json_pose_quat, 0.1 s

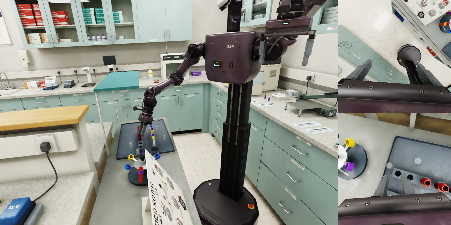R 474 -377 133, 46 -1 -89, -24 -97 -12, 30. L 421 353 608, 0 0 -100, 0 -100 0, 110. Base. Camera 1098 518 684, -66 -66 -36, -70 72 -5
{"right": {"position": [0.474, -0.377, 0.133], "rotation": [0.029, -0.963, 0.129, -0.234], "gripper": 0.030}, "left": {"position": [0.421, 0.353, 0.608], "rotation": [0.001, 1.000, 0.000, -0.001], "gripper": 0.110}, "base": [0.000, 0.000, 0.000]}

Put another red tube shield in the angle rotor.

{"right": {"position": [0.452, -0.421, 0.128], "rotation": [0.002, -0.968, 0.119, -0.222]}, "left": {"rotation": [0.000, 1.000, 0.000, 0.000]}}
